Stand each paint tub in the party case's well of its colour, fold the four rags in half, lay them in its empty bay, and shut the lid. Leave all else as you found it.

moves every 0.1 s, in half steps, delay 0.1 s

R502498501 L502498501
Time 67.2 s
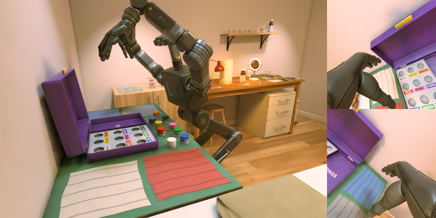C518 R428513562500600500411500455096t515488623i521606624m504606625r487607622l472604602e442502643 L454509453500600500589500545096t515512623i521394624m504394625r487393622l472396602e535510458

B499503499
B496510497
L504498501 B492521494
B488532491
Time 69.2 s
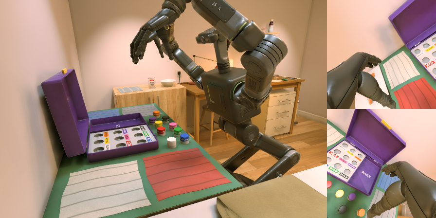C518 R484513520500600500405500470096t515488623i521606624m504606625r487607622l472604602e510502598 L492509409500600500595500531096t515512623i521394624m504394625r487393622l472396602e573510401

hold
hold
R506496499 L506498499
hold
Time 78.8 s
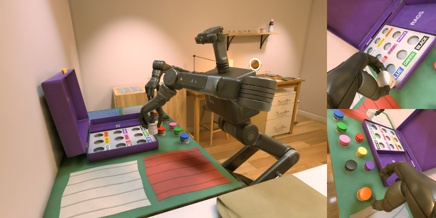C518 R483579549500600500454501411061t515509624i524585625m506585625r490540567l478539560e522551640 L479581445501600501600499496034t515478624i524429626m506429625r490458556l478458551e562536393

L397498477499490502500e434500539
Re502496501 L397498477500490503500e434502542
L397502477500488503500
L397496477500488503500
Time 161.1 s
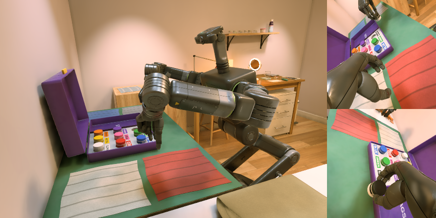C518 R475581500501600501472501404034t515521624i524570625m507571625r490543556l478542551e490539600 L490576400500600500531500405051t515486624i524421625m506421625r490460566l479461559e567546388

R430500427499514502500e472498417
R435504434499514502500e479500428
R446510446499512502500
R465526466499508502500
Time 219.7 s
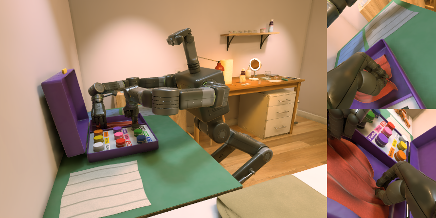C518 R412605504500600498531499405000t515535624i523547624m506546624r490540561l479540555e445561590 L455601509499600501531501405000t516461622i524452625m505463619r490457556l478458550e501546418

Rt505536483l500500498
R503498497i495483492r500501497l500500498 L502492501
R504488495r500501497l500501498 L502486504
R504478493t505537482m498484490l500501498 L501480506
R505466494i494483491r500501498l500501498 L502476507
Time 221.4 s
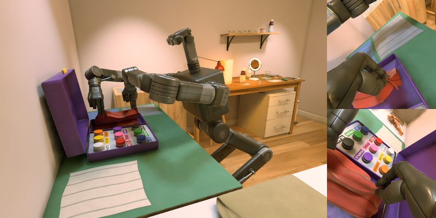C518 R413581499500600498531498405000t515535624i524546624m506546624r490543556l478542551e445549584 L455579513499600501531501405000t516461622i524452625m505463619r490457556l478458550e500536422

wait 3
R503488497 L503490497
R501478496 L504480495
R502460491 L506464492
R502448488 L509454489e510480498
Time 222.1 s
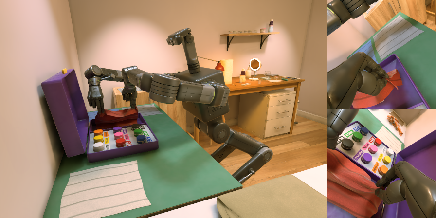C518 R413578499500600498531498405000t515535624i524546624m506546624r490543556l478542551e445547582 L455577512499600501531501405000t516461622i524452625m505463619r490457556l478458550e501535421

R500438487 L509444486e514474496
R500436484 L509440486
R502434481 L511438483
R506436477e510460456 L509440479
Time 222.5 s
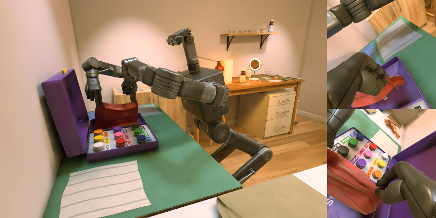C518 R413566496500600498531498405000t515535624i524546624m506546624r490543556l478542551e446540576 L456566509499600501531501405000t516461622i524452625m505463619r490457556l478458550e504530421

R508442475e511460455 L510442475
R510448475 L512448476
R508460481 L508460481
R506472487 L506472487
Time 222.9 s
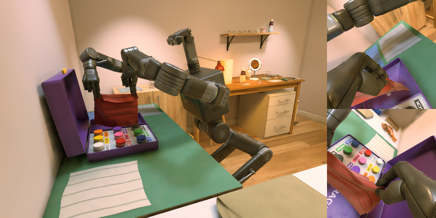C518 R414555490500600498531498405000t515535624i524546624m506546624r490543556l478542551e448533568 L458555504499600502531502405000t516461622i524452625m505463619r490457556l478458550e507526419

R504486495
L503494500
hold
hold
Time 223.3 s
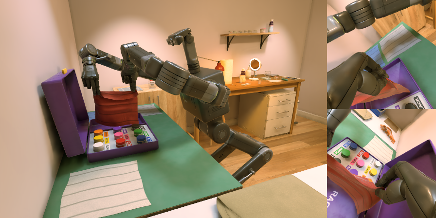C518 R414552489500600499531498405000t515535624i524546624m506546624r490543556l478542551e449532567 L459552503499600501531502405000t516461622i524452625m505463619r490457556l478458550e507526419

hold
hold
L502498501
hold
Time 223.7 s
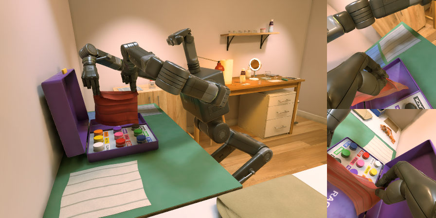C518 R414552489500600498531498405000t515535624i524546624m506546624r490543556l478542551e449532567 L459552503499600501531501405000t516461622i524452625m505463619r490457556l478458550e507526419

hold
hold
hold
hold
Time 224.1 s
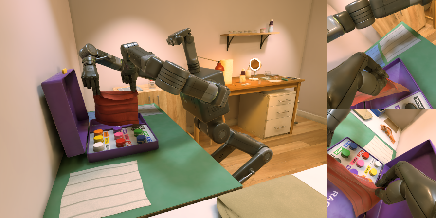C518 R414552489500600498531498405000t515535624i524546624m506546624r490543556l478542551e449532567 L459552503499600501531501405000t516461622i524452625m505463619r490457556l478458550e507526419

hold
hold
hold
hold
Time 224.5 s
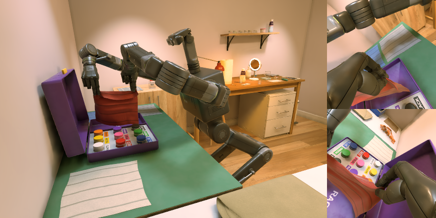C518 R414552489500600498531498405000t515535624i524546624m506546624r490543556l478542551e449532567 L459552503499600501531501405000t516461622i524452625m505463619r490457556l478458550e507526419

hold
hold
hold
hold
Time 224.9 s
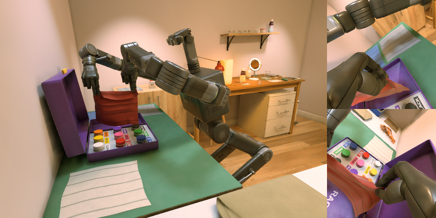C518 R414552489500600498531498405000t515535624i524546624m506546624r490543556l478542551e449532567 L459552503499600501531501405000t516461622i524452625m505463619r490457556l478458550e507526419

hold
hold
hold
hold
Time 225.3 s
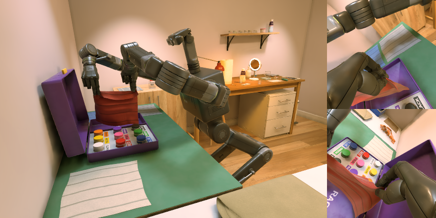C518 R414552489500600498531498405000t515535624i524546624m506546624r490543556l478542551e449532567 L459552503499600501531501405000t516461622i524452625m505463619r490457556l478458550e507526419

hold
hold
hold
hold
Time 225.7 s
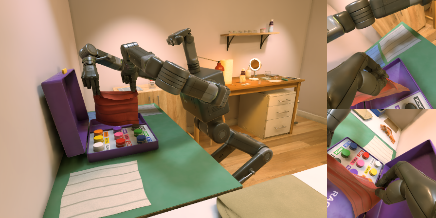C518 R414552489500600498531498405000t515535624i524546624m506546624r490543556l478542551e449532567 L459552503499600501531501405000t516461622i524452625m505463619r490457556l478458550e507526419

hold
hold
hold
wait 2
Re496518489
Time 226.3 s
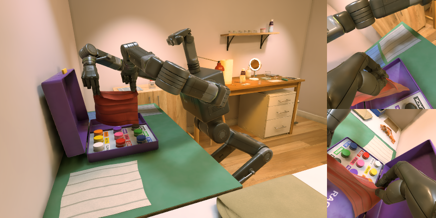C518 R414552489500600498531498405000t515535624i524546624m506546624r490543556l478542551e449532567 L459552503499600501531501405000t516461622i524452625m505463619r490457556l478458550e507526419

Re492532481
Re492538475
R503498500e496532476
Re498530475
